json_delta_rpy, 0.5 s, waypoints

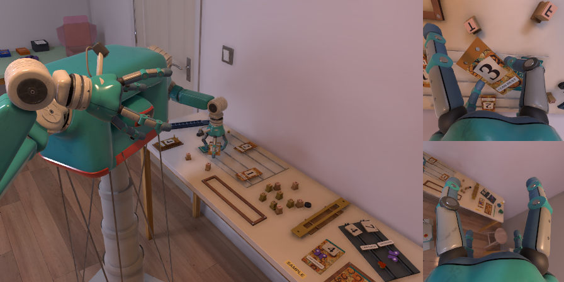R 377 -285 620, 54 77 -34, 78 -61 -15, 126, tips 0 -73 123, 72 0 123, 0 72 123, -72 0 123. L 193 468 75, -1 0 -100, -93 -37 1, 52, tips 0 33 123, 92 0 112, 0 -33 123, -91 0 112. Base. Camera 728 -792 898, -35 79 -50, 90 43 5

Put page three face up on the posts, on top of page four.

{"right": {"position": {"x": -0.3, "y": -0.3, "z": -0.7}}, "left": {"position": {"x": -99.4, "y": -0.2, "z": -1.4}, "rotation": {"roll": 0.1, "pitch": 0.2, "yaw": 46.1}, "grip": 0.30, "thumb": {"thumb_x": 0.0, "thumb_y": -1.8, "thumb_z": -0.6}, "index": {"index_x": 0.8, "index_y": 0.0, "index_z": -0.8}, "middle": {"middle_x": 0.0, "middle_y": 3.0, "middle_z": -0.7}, "ring": {"ring_x": 0.0, "ring_y": 0.0, "ring_z": 0.7}}, "base": {"forward": 0.2, "left": 0.0, "turn_left": 0.0}}
